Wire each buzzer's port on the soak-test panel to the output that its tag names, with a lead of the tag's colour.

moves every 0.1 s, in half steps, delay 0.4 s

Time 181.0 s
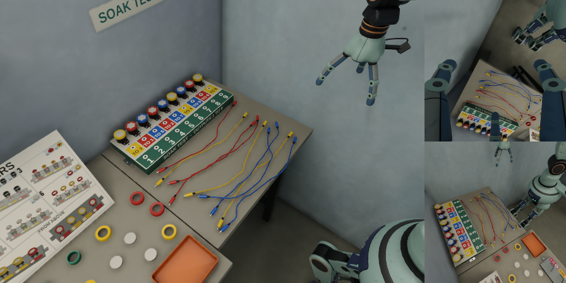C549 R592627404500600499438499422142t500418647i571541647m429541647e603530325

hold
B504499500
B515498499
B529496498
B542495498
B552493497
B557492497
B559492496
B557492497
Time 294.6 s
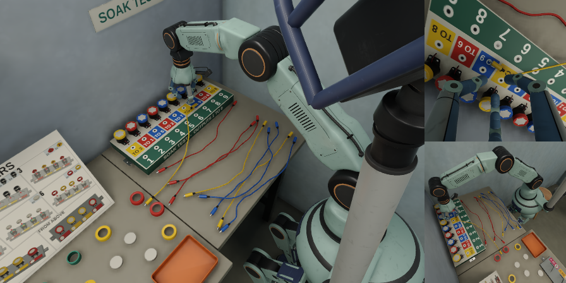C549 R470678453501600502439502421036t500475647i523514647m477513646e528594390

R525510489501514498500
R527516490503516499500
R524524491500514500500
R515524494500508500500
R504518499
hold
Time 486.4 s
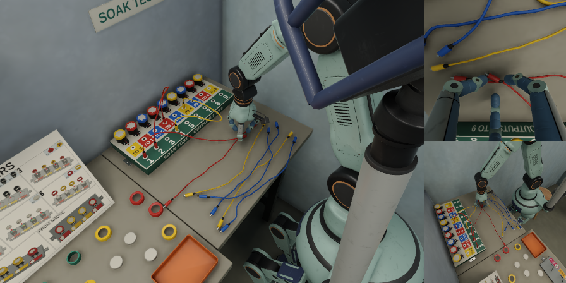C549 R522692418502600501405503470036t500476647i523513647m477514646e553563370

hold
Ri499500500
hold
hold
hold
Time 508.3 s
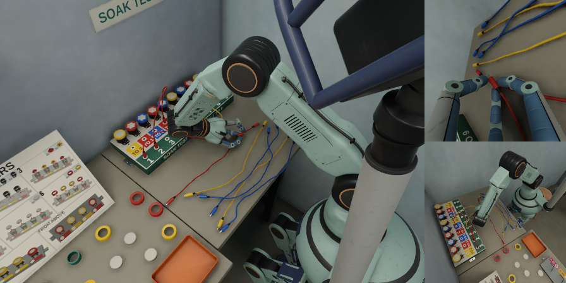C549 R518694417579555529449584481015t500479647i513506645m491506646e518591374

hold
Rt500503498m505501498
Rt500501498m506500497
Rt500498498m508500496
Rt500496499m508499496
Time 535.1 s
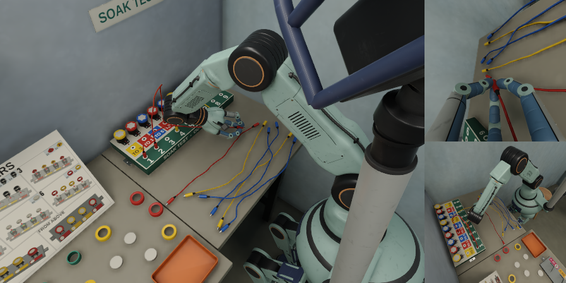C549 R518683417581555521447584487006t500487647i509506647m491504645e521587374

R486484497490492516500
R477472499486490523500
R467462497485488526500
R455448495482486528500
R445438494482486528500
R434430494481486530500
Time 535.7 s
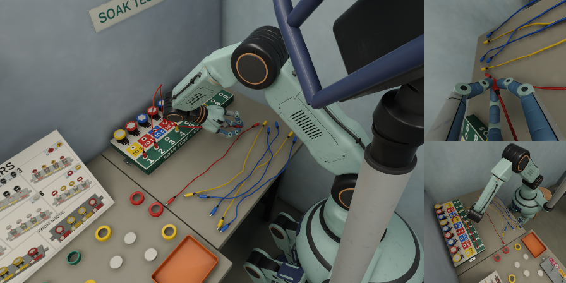C549 R516682416578560521443580482006t500487647i509506647m491504645e523584373

R428426494481486530500
R424428493482486528500
R420434494484488528500t500519489i478487484m520490486
R415438494484488528500t500521488i476486482m522489484
R412446493482486528500t500523486i474484480m525488482
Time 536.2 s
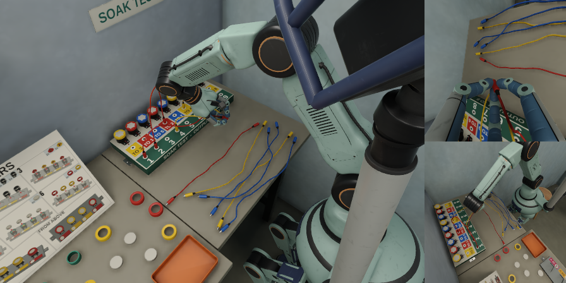C549 R502668415557580518428559463006t500487647i509506647m491504645e533573367

R408456492482486528500
R401466491482486528500
R397480492484486528500m524488482
R397494492483486530500
R397508492481486530500
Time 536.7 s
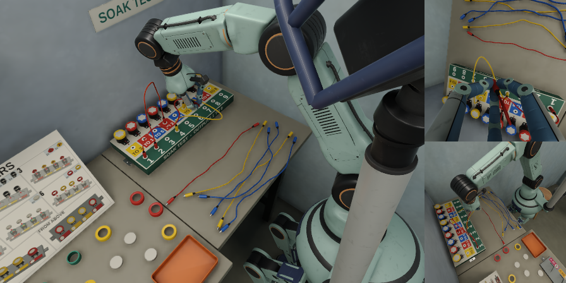C549 R479650413531595509422531446006t500488647i509506646m491503645e534572366

R398524495481486530500
R410550497481488530500
R430572499484488528500
R459584503484488528500
R479588505485488525500
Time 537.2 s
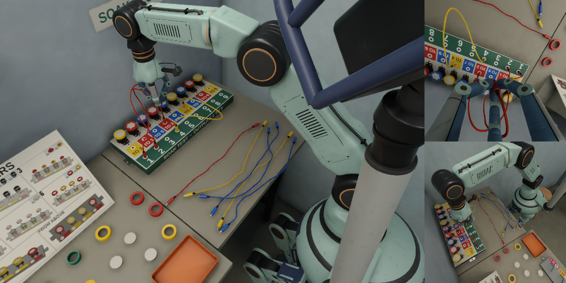C549 R451646410505600495426501433005t500488647i509506646m491503645e523582371

R494578506490492516500
R497564503496498507500
R497544501499500504500
R499528502t500517491i480488487m518491489
Rt500516491i481488487m517492489
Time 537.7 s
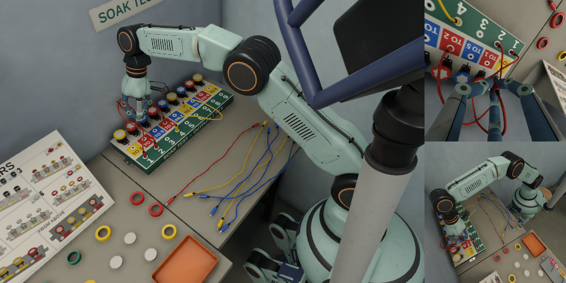C549 R434664410482596479438473427005t500488647i509506646m491503645e518592377

R500504500
hold
hold
hold
R500506500
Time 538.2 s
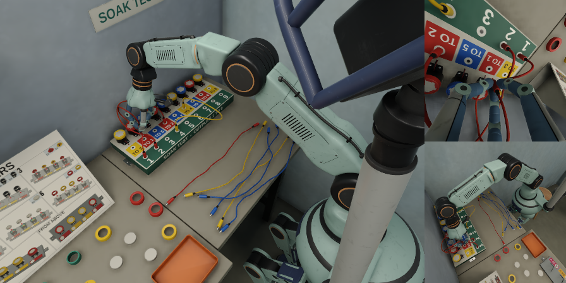C549 R433674410479595477440469427006t500488647i509506647m491503645e518594379

R500512500499500497500
R498522499499500496500
R498528499499500496500
R499530497499500496500
R500528500
R500524500501500498500
R500520500
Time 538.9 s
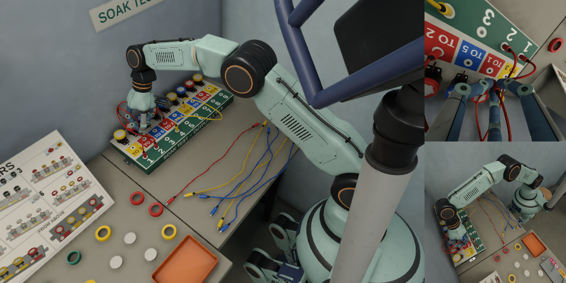C549 R433677410481595477439469427006t500488647i509506647m491503645e517596379

R500518500
R500516500
R500518500t500518490i480487486m519491488
R500520500t500519489i477486483m521489486
R500520500t500521488i475484481m523488484
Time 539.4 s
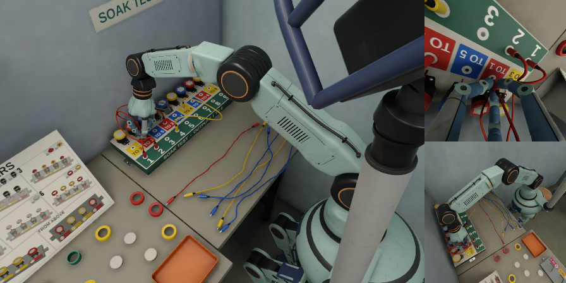C549 R433684410483596476438471427006t500488647i509506647m491503645e515600380

R500520500t500522487i474483480m524487483
hold
hold
R496518499501500490500
R494518498504500482500
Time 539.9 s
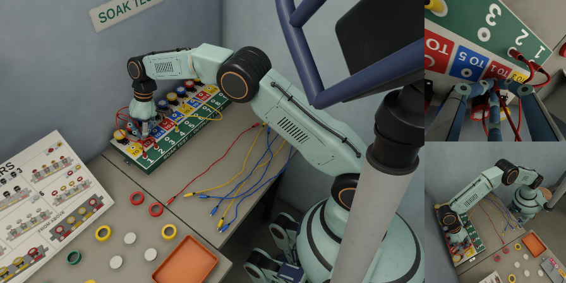C549 R433686410482596476439471427005t500488647i508507646m491504645e515600380

R492522497503500480500
R494526498501500484500
R494526498501500490500
hold
hold
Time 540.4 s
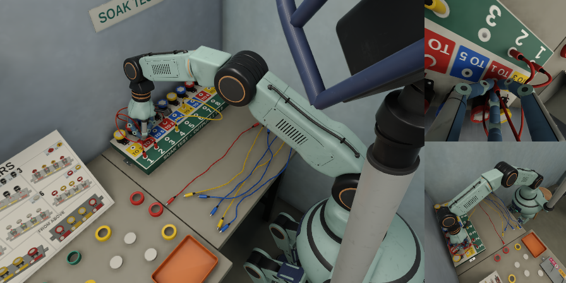C549 R433686410488597478437476426005t500489646i508507646m491504645e512604380

R499518497
R499510497
R498504499
R500498500500500500500
R500498500
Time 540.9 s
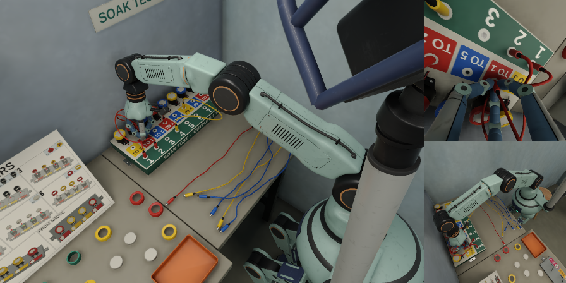C549 R433686410495598479435481426005t500489646i508507646m492504644e509609380

Rt500519489i477485483m521490486
Rt500516491i481488487m517492490
hold
R500498500
hold
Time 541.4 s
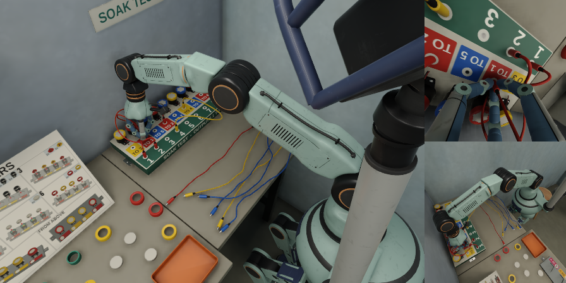C549 R433685410496598479435481426005t500488647i509506646m491503645e510608380

hold
R500498500
Rt500517490i480487485m519491488
Rt500519489i477486483m521490486
Rt500521487i475484481m523489484
Rt500505496i490494493m508496494
Rt500493499i506503500m495503500
Rt500493498
Rt500493498i505504499m495504499
Rt500490500i505504499m495504499
Rt500493501i507504500m494504500
Ri509504501m491506502
Rt500500501m492506503
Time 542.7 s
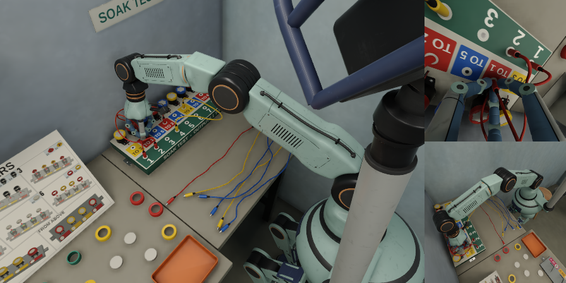C549 R433685410495598479435481426012t500483646i511507646m489504644e510608380

Ri505502501m494504503
hold
hold
hold
hold
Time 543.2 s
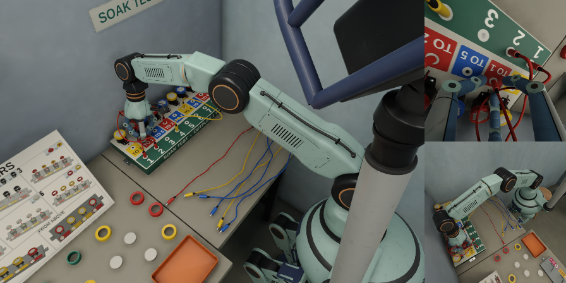C549 R433685410496598479435481426032t500474646i520512646m480511645e510608380

hold
R501490498504500499500
R501480496509500499500
R504464495514500496500
R508452496516500495500
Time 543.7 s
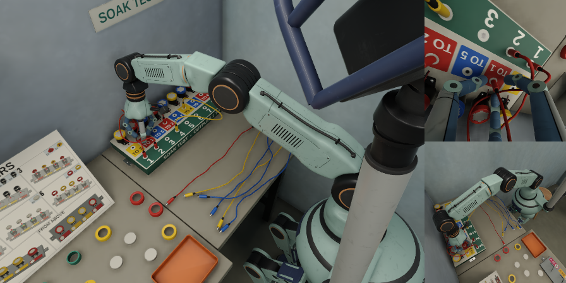C549 R433685410496598479435481426035t500475646i522513646m478513646e510608380

R508442494516500495500
R508446494516500497500
R504460495514500496500
R503474497511500498500
R501488498507500498500
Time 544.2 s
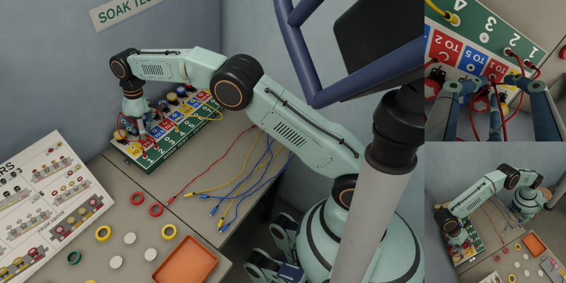C549 R434678410498599488435490425035t500475646i523513646m477513647e511602376

hold
R500500500
hold
hold
hold
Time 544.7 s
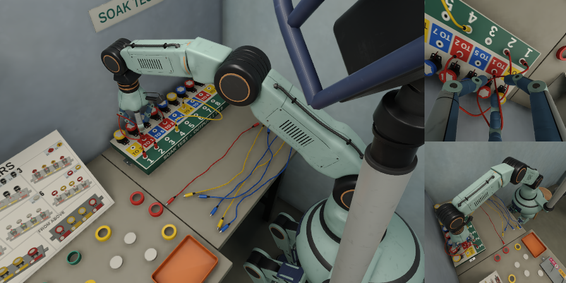C549 R435668409500600500435500424035t500475646i523513646m477513647e513595371

R500496500
R503492499
R503488499
R503488499
R501488498
R501490498
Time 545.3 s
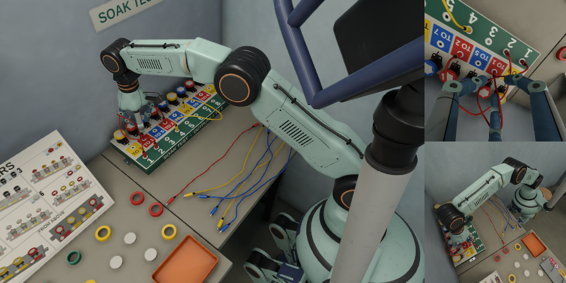C549 R435668409500600500435500424035t500475646i523513646m477513647e513595371

R502490501
R502488501
R503488499
R503490499
R503490499
